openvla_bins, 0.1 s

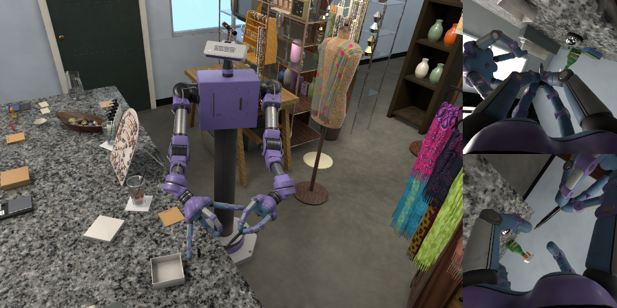R -46 313 1329, 70 69 -21, 18 -45 -87, 49, tips 0 -34 164, 143 0 161, 0 34 164, -145 0 158. L 46 301 1356, -69 57 -44, 37 80 47, 4, tips 0 12 178, 8 0 177, 0 -11 179, -18 0 176. Camera 1209, 3 -82 -57

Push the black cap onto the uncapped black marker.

127 128 128 128 128 128 64 128 128 128 129 128 127 128 128 128 128 128 128 128 128 128 128 128 128 0 128 128 128 128 128 128 128 128 128 128 128 128
